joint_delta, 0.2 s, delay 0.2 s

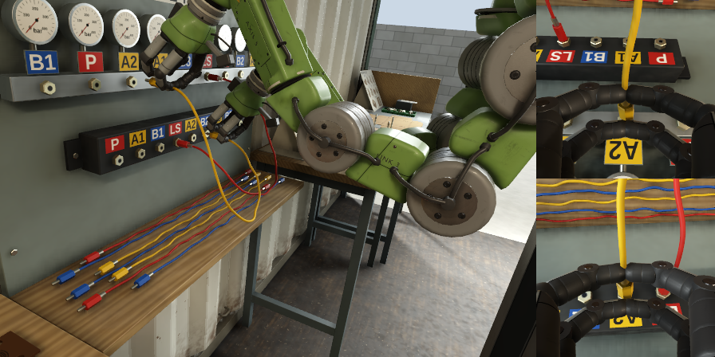R joints -26 14 46 78 118 133 61, 618 4 230, 56 4 -83, -1 100 4, 0, tips 18 -6 130, 18 7 130, -18 5 131, -18 -5 131. L joints -3 17 74 56 120 145 34, 641 173 358, 58 -1 -82, 1 100 0, 0, tips 18 6 130, 18 -6 131, -18 -5 131, -18 5 131. Torso joints 666. Base. Camera 176 708 452, 37 -86 -36, -90 -43 10

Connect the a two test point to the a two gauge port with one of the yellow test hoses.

R513521457494545451533500t500511493i500483489m500482487r500518488 L501525485469523470522500t500491494i500515491m500515489r500485490 B500500500
